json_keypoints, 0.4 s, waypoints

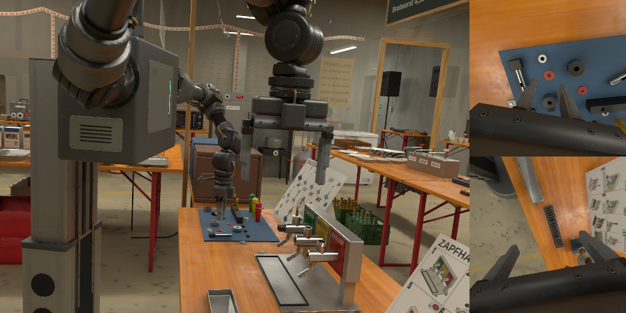R 436 -360 1170, 0 0 -100, 99 17 0, 110. L 249 473 840, 0 0 -100, 11 99 0, 38. Base. Camera 409 -989 1287, -8 99 -15, 99 9 7
{"right": {"points": [435.8, -360.4, 1290.2, 371.7, -371.1, 1170.2, 499.8, -348.9, 1170.2]}, "left": {"points": [249.2, 472.9, 959.7, 252.1, 501.9, 839.7, 245.8, 444.2, 839.7]}, "base": [0.0, 0.0, 0.000]}

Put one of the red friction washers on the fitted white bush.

{"right": {"points": [436.9, -360.8, 1289.6, 372.7, -371.5, 1169.7, 500.8, -349.4, 1169.6]}, "left": {"points": [248.3, 475.8, 908.0, 251.2, 504.9, 788.1, 244.9, 447.2, 788.0]}}
